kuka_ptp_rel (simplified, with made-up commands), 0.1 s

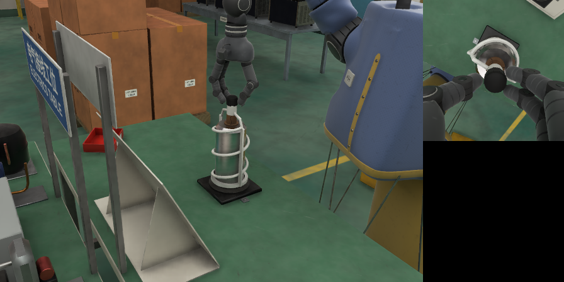R joints 146 18 -121 126 -49 35 -120, 543 3 311, 1 1 -100, 73 -68 -1, 32, tips 0 -28 176, 15 27 178, -15 26 178. Torso joints 537. Camera 806 1102 720, -16 -88 -44, -98 17 1

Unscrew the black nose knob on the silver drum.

PTP_REL {A1 -0.70, A2 0.19, A3 0.76, A4 -0.18, A5 -1.10, A6 -0.01, A7 10.24}
GRIP(38.8)
